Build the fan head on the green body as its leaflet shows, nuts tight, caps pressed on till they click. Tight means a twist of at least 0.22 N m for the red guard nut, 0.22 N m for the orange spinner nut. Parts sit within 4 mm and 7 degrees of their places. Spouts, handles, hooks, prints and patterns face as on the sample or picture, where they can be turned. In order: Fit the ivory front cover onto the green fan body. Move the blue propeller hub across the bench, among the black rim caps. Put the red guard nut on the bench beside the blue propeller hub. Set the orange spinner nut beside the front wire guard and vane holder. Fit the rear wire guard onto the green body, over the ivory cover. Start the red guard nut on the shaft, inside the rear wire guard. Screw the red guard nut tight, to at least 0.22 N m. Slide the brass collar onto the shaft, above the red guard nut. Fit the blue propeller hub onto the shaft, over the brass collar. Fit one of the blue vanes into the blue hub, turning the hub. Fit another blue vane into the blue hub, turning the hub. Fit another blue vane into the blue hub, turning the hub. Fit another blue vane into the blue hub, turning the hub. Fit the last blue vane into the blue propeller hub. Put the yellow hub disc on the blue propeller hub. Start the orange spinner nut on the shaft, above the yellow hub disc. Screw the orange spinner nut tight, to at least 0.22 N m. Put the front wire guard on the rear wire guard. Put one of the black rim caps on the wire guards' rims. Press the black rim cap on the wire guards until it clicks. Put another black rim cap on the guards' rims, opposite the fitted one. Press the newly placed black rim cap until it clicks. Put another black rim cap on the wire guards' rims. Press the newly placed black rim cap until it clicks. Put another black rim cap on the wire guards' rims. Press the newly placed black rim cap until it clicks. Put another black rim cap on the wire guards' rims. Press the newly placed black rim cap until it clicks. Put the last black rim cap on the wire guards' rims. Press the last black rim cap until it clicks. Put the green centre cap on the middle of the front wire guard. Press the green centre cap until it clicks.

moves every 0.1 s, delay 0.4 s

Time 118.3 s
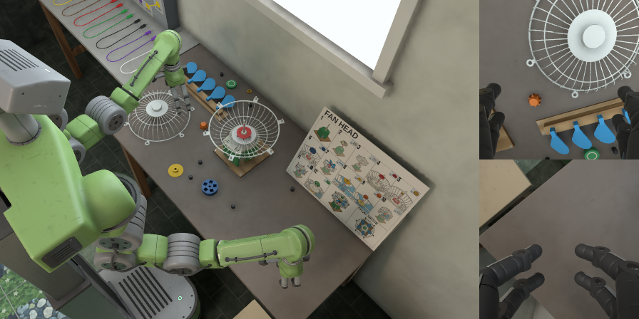C558 R538816346500600500488500599036t519474647i518526646m482526647r482474647e463773344 L444801509500600500463500593126t519574647i518426647m482426647r482574647e397759451

R499499501
Re494477500
Re494477500
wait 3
B505504500
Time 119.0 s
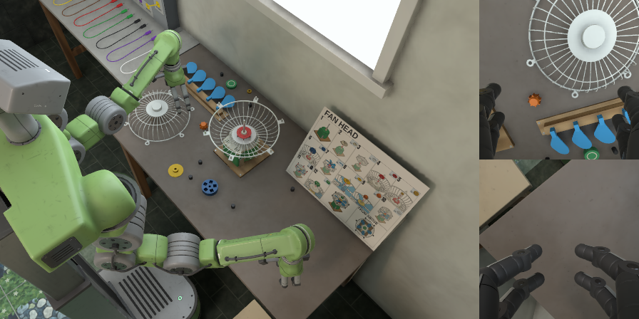C558 R538816346500600500488500599036t519474647i518526646m482526647r482474647e463773344 L444801509500600500463500593126t519574647i518426647m482426647r482574647e397759451

B513512500
B522522500
B530530500
B538537500
B543542500
B547545499
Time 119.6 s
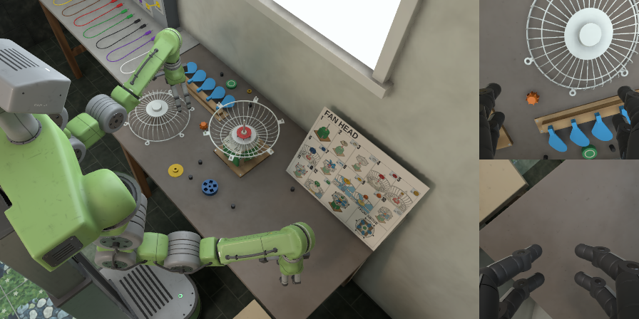C558 R538816351500600501488499599036t519474647i518526646m482526647r482474647e464773350 L445800514500600501463499593126t519574647i518426647m482426646r482574647e398759458

R499500499 B548547499
B548547500
B546545500
B542541500
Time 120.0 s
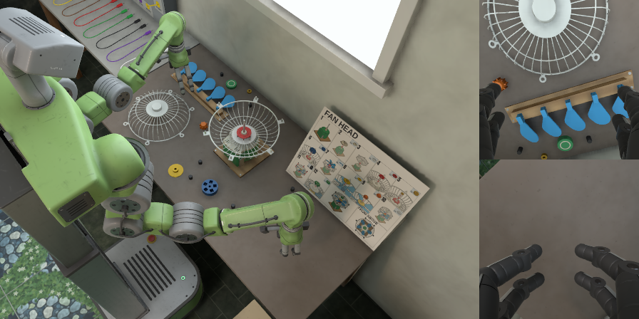C558 R540816376500600500488500599036t519474647i518526646m482526647r482474647e466773374 L446801539500600500463500593126t519574647i518426647m482426647r482574647e400759481

B537536500
B530529500
B522520500
B512511500
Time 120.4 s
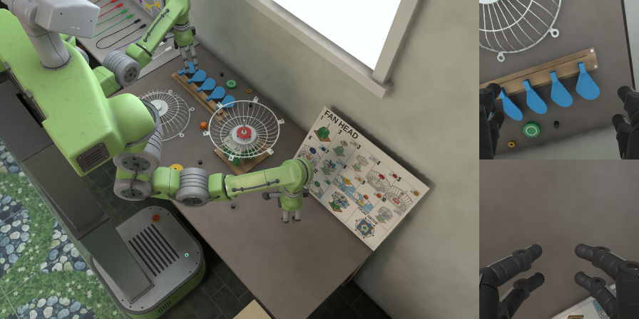C558 R542816403500600500488500599036t519474647i518526646m482526647r482474647e468773400 L449801566500600500463500593126t519574647i518426647m482426646r482574647e402759508

hold
hold
hold
hold
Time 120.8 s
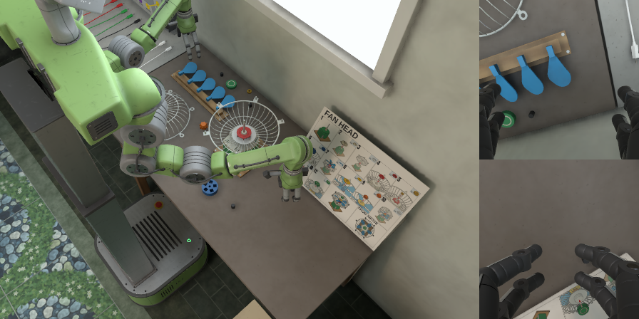C558 R543816417500600500488500599036t519474647i518526646m482526647r482474647e469773413 L450802580500600499463501593126t519574647i518426647m482426647r482574647e403759521

hold
hold
hold
hold
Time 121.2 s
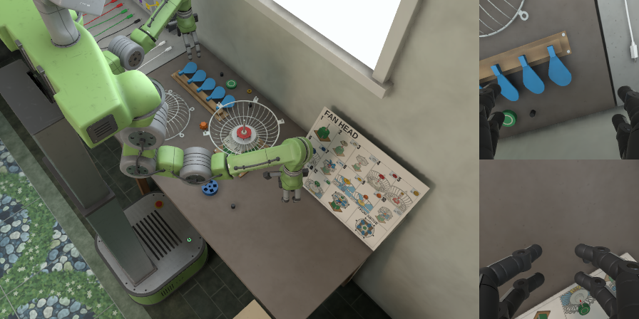C558 R543816415500600501488499599036t519474647i518526646m482526647r482474647e469773413 L450800578500600500463500593126t519574647i518426647m482426647r482574647e403759521

hold
hold
L507503493500499500500t500498500i500502500m500503500r500498500
L517509487500497500500t500492500i500508500m500508500r500493500
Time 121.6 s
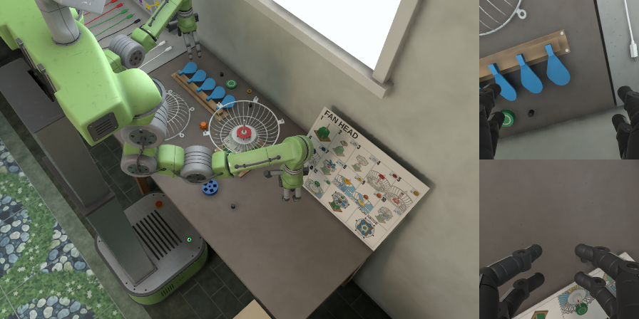C558 R543816416500600500488500599036t519474647i518526646m482526647r482474647e469773413 L450801579500600500463500593126t519574647i518426647m482426647r482574647e403759521

L529514478501495499500t500488500i500511500m500512500r500489500
L537516472501493499500t500490500i500511500m500511500r500489500
L544517466501491498500t500492500i500510500m500511500r500490500
L547517464501490498500t500494500i500510500m500511500r500490500
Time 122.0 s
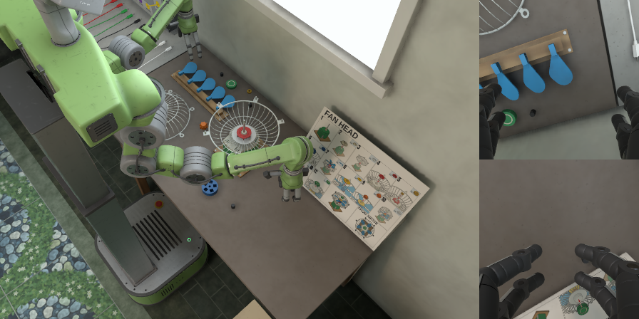C558 R543816415500600500488500599036t519474647i518526646m482526647r482474647e469773413 L453803576500600500461500592125t519570647i518430647m482430647r482570647e404760520

L549517466502490498500t500495500i500510500m500511500r500490500
L550517468502491497500t500494499i500510499m500511499r500490499
L552519471501491497500t500493500i500510498m500511495r500490498
L552520473501491497500t500492500i500511492m500512489r500489493
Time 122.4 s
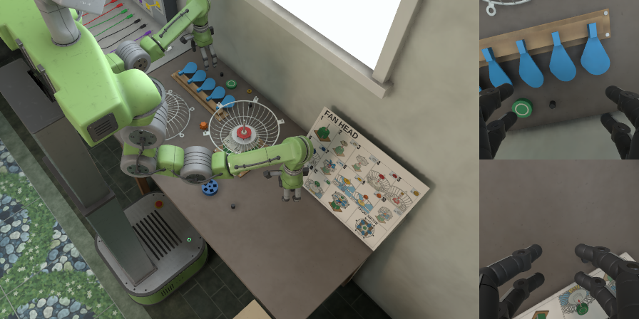C558 R543816415500600500488500599036t519474647i518526646m482526647r482474647e469773413 L470810564501600502451499587098t519558647i518444647m482445647r482556647e410762515

L550520477501493497500t500492499i500513487m500513485r500487487
L546520480501494498500t500492495i500512486m500511489r500488486
L536517486500496498500t500492492i500511492m500510495r500489491
L524514491500497498500t500491489i500509496m500503498r500490496
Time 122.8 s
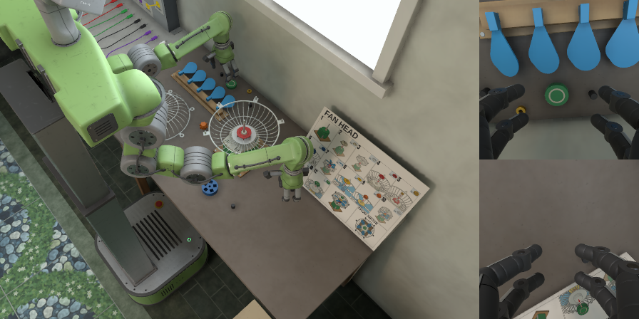C558 R543816415500600500488500599036t519474647i518526646m482526647r482474647e469773413 L492818551503600504439499580075t519549647i518458644m482461641r482543644e422762512

L511513496t500488489i500503499m500505500r500497499
L503512500t500490493i500504500r500496500
L498508501t500492496m500503500
Lt500495499i500502500r500498500
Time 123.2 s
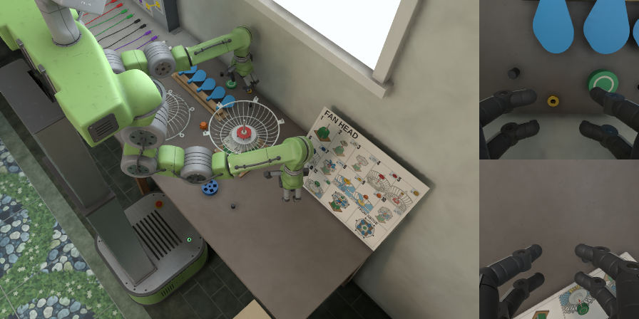C558 R544816415500600500488500599036t519474647i518526646m482526647r482474647e469773413 L508825545504600505434499575049t519537638i518473631m482473631r482527631e434758512

Lt500504502i500504498m500505498r500496498
Lt500498500i500501500m500501500r500499500
Lm500499500
Li500499501r500501501
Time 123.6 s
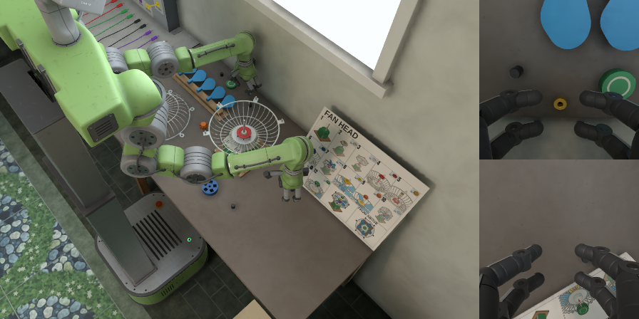C558 R543816415500600500488500599036t519474647i518526646m482526647r482474647e469773413 L509829544505600505434500575034t519526631i518476631m482476631r482524631e435759512

L498499501i500499500r500501500
hold
L498499501
hold
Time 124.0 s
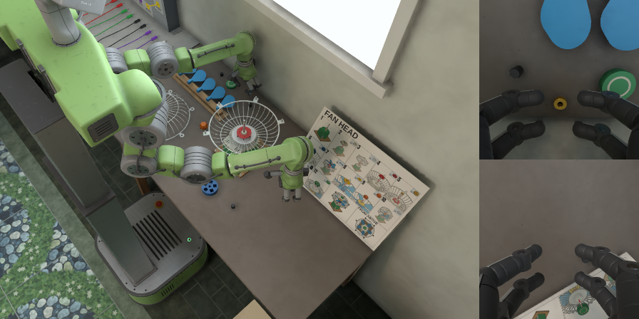C558 R544816415500600500488499599036t519474647i518526646m482526647r482474647e469773413 L509829544505600505434500575031t519524631i518477631m482477630r482523631e434759512

hold
hold
L499509500
L499518501
L499523501
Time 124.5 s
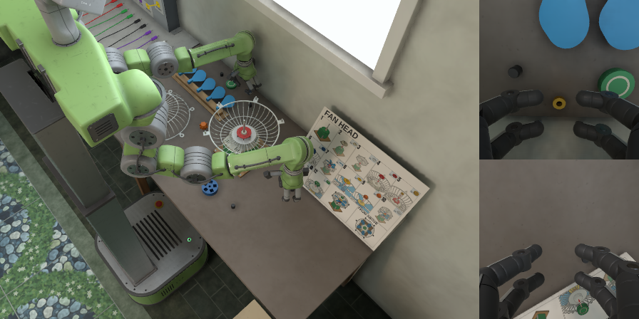C558 R544816415500600500488500599036t519474647i518526646m482526647r482474647e469773413 L509829545505600505434500575032t519524631i518476631m482476630r482523631e434759512

L500522502
L499519501
L499513501
L499506500
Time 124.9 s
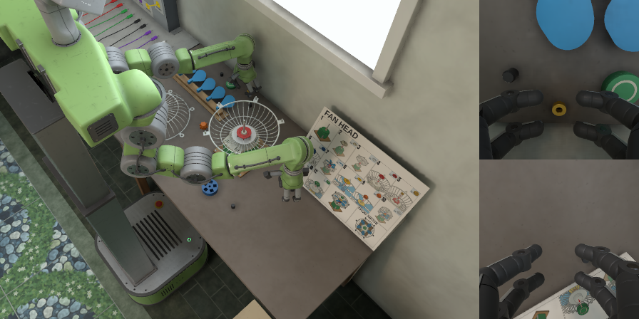C558 R543816415500600500488500599036t519474647i518526646m482526647r482474647e469773413 L509835545505600505434500575032t519524631i518476631m482476630r482523631e435760512

hold
hold
Lt500497500i500502500m500502500r500497500
Lt500491500i500508500m500508500r500492500
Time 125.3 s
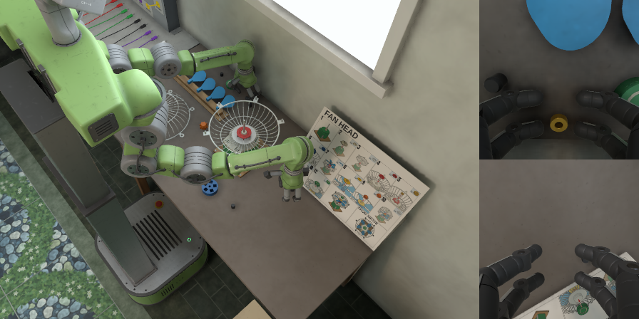C558 R544816415500600500488500599036t519474647i518526646m482526647r482474647e469773413 L509841546505600505434500575031t519524631i518477630m482476630r482523631e437761513

Lt500488500i500512500m500512500r500488500
Lt500493500i500508500m500508500r500493500
Lt500502499i500501499m500502498r500498498
Lt500503499i500500498m500503497r500497497
hold
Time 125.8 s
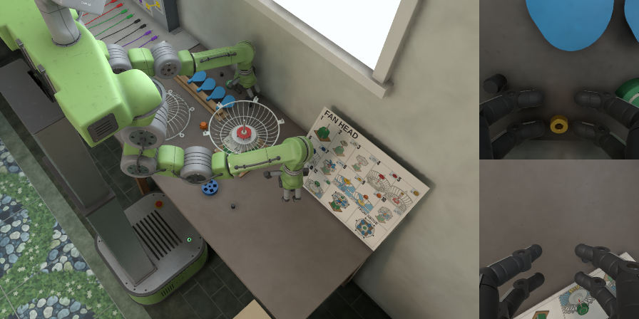C558 R544816415500600500488500599036t519474647i518526646m482526647r482474647e469773413 L509841545505600505434500575021t519518631i518481630m482481630r482519631e437761513

Lt500498499i500504499m500505498r500494498
hold
hold
Lt500499500i500501500
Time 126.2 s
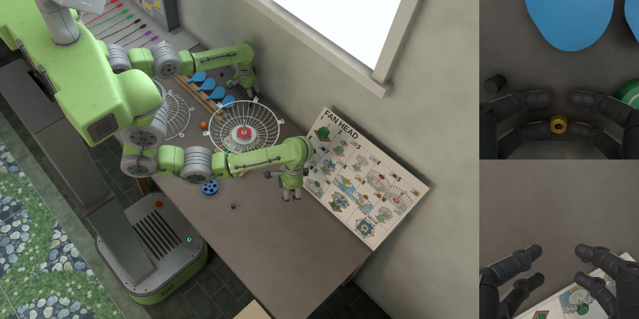C558 R544816415500600500488500599036t519474647i518526646m482526647r482474647e469773413 L509841545505600505434500575014t519516630i518486629m482484630r482516630e437761513

hold
hold
hold
hold
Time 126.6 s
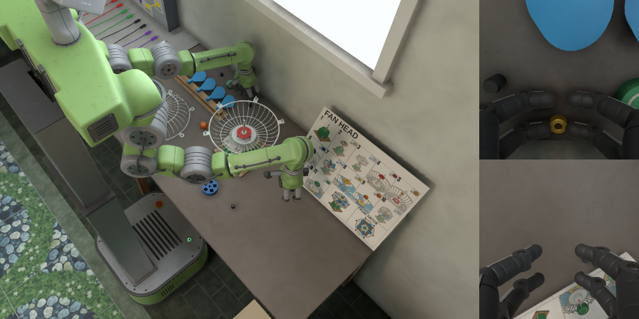C558 R544816415500600500488500599036t519474647i518526646m482526647r482474647e469773413 L509841545505600505434500575008t519513629i518489628m482484630r482515630e436761513

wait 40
L497494499
L496489499
L495486497
L495486496m500505498
L496491497
L497496499
L498499500
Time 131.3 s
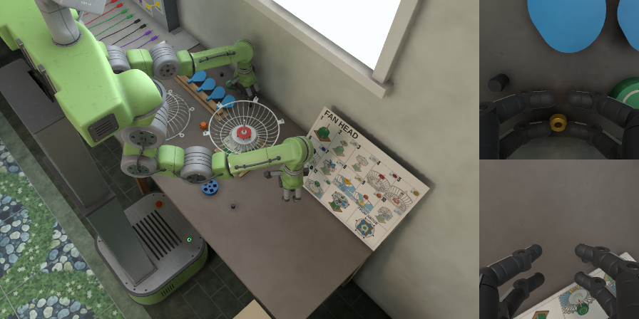C558 R544816415500600500488500599036t519474647i518526646m482526647r482474647e469773413 L508838545505600505434500575008t519513629i518489628m482484630r482515630e435762512

hold
hold
hold
hold
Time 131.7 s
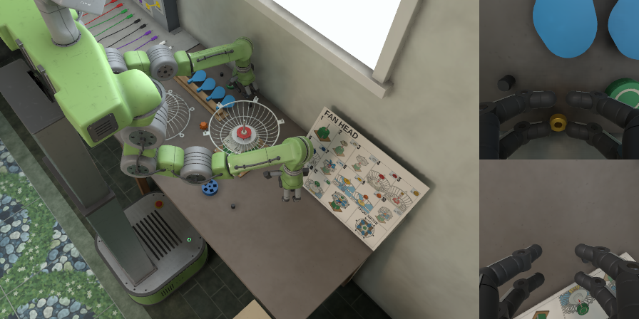C558 R543816415500600500488499599036t519474647i518526646m482526647r482474647e469773413 L508836544505600505434500575008t519513629i518489628m482484630r482515630e434762512

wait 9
L497495498
L495489496e495503498
L491478492e491505495
L488467487499500500500
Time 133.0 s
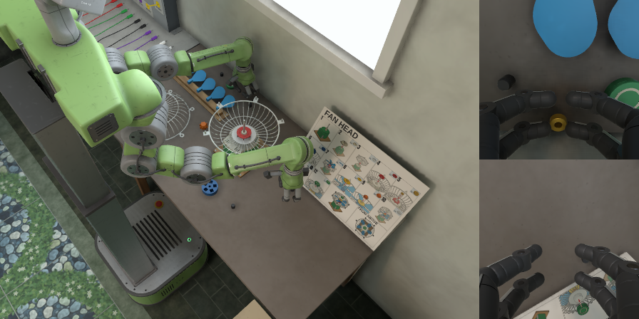C558 R544816415500600500488500599036t519474647i518526646m482526647r482474647e469773413 L508836544505600505434500575008t519513629i518489628m482484630r482515630e434762512

L487456479
L487449471500500500500
L489447464
L492449459
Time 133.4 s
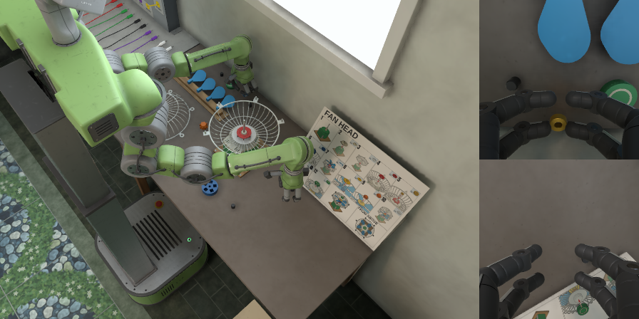C558 R544816415500600500488500599036t519474647i518526646m482526647r482474647e469772413 L505828541505600505434500575008t519513629i518489628m482484630r482515630e430763509

L495454453
L498459449500499500500
L500464445
L502469441500499500500
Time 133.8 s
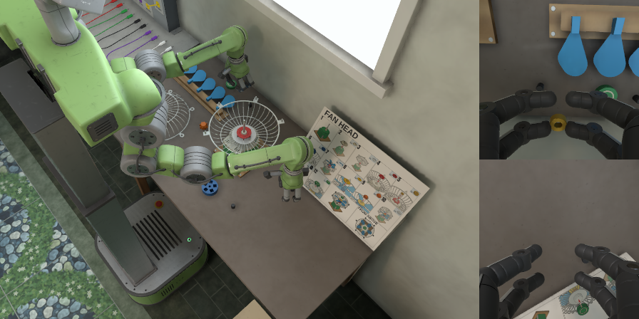C558 R543816415500600500488499599036t519474647i518526646m482526647r482474647e469773413 L501807527506600505434500575008t519513629i518489628m482484630r482515630e424759502

L503475438500500500500
L503480437500500500500
L502485437500500500500
L502488439
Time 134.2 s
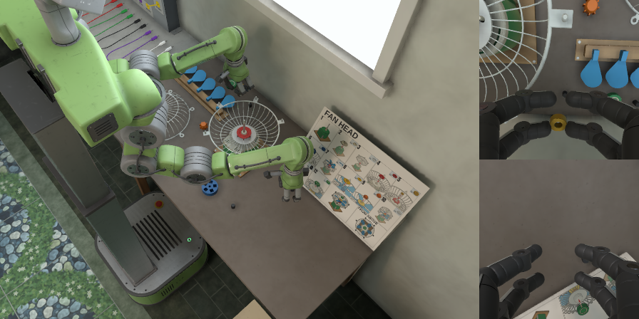C558 R544816415500600500488500599036t519474647i518526646m482526647r482474647e469773413 L501792506507600506433500574008t519513629i518489628m482484630r482515630e423751493

L501492449500500500500
L501495461
L500501477
L499505490
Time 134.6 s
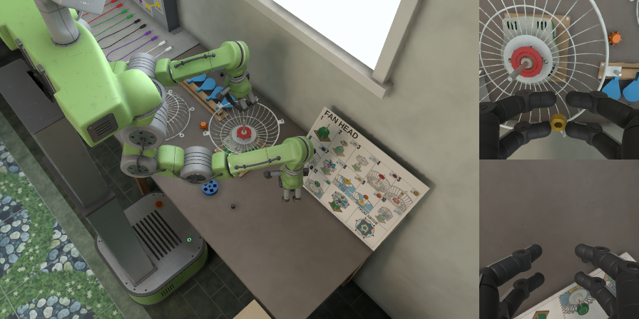C558 R544816415500600500488500599036t519474647i518526646m482526647r482474647e469773413 L503786480507599507433499574008t519513629i518489628m482484630r482515630e424745482

hold
L499501500500500499500
hold
L498500500
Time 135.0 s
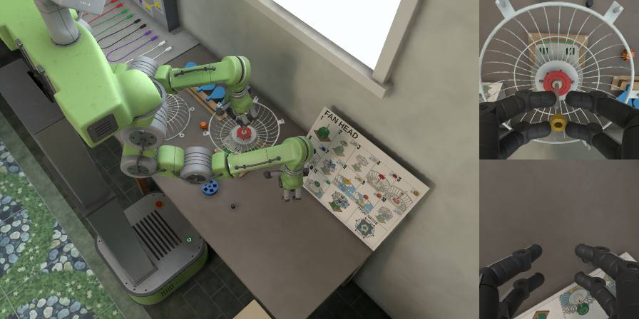C558 R544816415500600500488499599036t519474647i518526646m482526647r482474647e469773413 L503786469507599508433499574008t519513629i518489628m482484630r482515630e425744478

hold
hold
hold
hold
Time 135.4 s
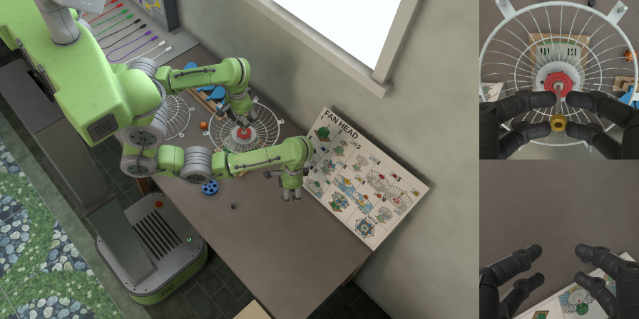C558 R543816415500600500488500599036t519474647i518526646m482526647r482474647e469773413 L503786469508599508433499574008t519513629i518489628m482484630r482515630e425744478

L498502500
L498504500500500499500
L498505500501500499500
L499504499501500498500
L499504499501500499500
L498504500501500499500
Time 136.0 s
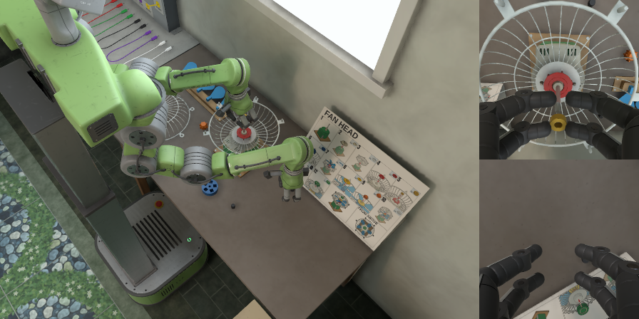C558 R544816415500600500488500599036t519474647i518526646m482526647r482474647e469773413 L503787469508599508433500574008t519513629i518489628m482484630r482515630e425745478

L498504500
L498505500
L499505501
L498504501
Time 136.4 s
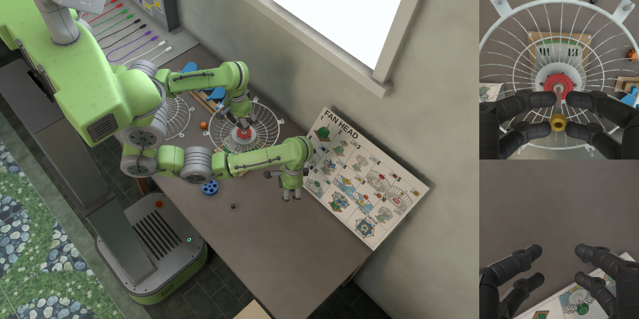C558 R543816415500600500488499599036t519474647i518526646m482526647r482474647e469773413 L503789469509599509433499574008t519513629i518489628m482484630r482515630e424747477

hold
hold
hold
hold
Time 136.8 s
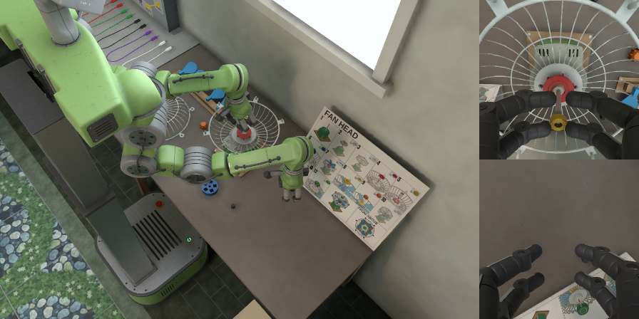C558 R543816415500600500488500599036t519474647i518526646m482526647r482474647e469773413 L503792469510599509433500574008t519513629i518489628m482484630r482515630e423748478

L499508500502500498500
L499516500503500497500
Re501499500 L498523500504500495500e492523497
Re501498500 L498523500505500494500e490525497
L498524500504500496500
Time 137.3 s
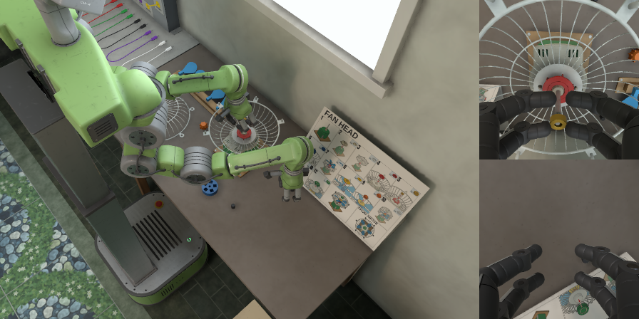C558 R544816415500600500488500599036t519474647i518526646m482526647r482474647e469773413 L503792469510599509433500574008t519513629i518489628m482484630r482515630e423749477

L499521500502500498500
L499516500
L498510500
hold
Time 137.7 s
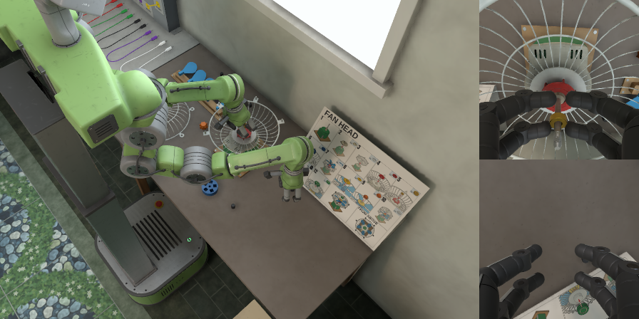C558 R544816415500600501488499599036t519474647i518526646m482526647r482474647e469772413 L503801469516597516433499574008t519513629i518489628m482484630r482515630e419758476

L498501500
hold
hold
hold
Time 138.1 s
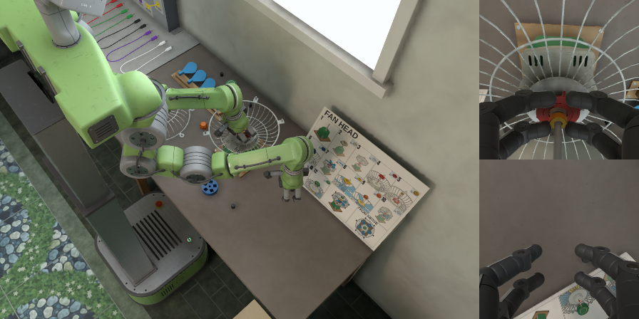C558 R544816415500600500488499599036t519474647i518526646m482526647r482474647e469772413 L503807469517597516433499574008t519513629i518489628m482484630r482514630e419760477

hold
hold
Lt500501500i500499500m500504498r500496498
Lt500504500i500495501m500500499r500501499
Lt500508501i500490502m500495500r500506500
Lt500508502i500490502m500493501r500508501
Lt500505501
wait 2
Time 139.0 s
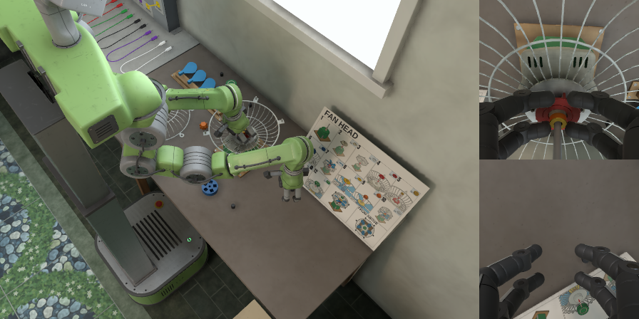C558 R544816415500600500488500599036t519474647i518526646m482526647r482474647e469772413 L503808469517597516433499574017t519518629i518485629m482483630r482516630e419761477

Li500499500
L499496500
L499492500
L499486500
L498482500
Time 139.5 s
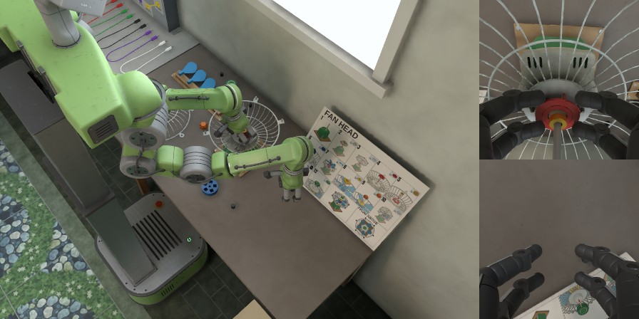C558 R543816415500600500488499599036t519474647i518526646m482526647r482474647e469772413 L503808469517597516433499574029t519523630i518478630m482478631r482522631e419761477

L498484500
L498492500
L499497500
hold
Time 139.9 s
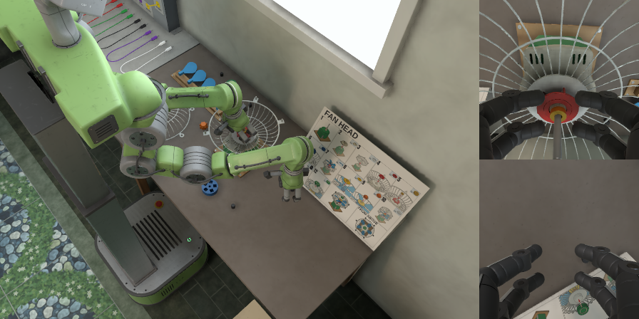C558 R544816415500600500488499599036t519474647i518526646m482526647r482474647e469772413 L503803469517597516433499574029t519523630i518478630m482478631r482522631e419758476

hold
Lt500502502i500498502m500498502r500502502
Lt500512511i500487511m500487511r500513511
Lt500530517i500469517m500469517r500531517
Lt500540513i500461513m500461513r500539513
